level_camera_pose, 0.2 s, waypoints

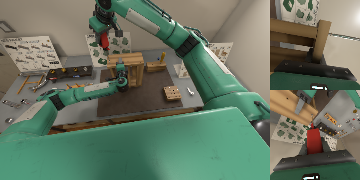R -173 256 471, -42 85 32, -59 1 -81, 42. L -102 430 506, -14 0 99, 0 -100 0, 18. Base. Head -9 58. Camera 707, 0 85 52, 100 0 0
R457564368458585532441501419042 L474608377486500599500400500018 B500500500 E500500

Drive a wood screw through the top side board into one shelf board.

R456567368459585532440501420032 L475607377486499599500400499000
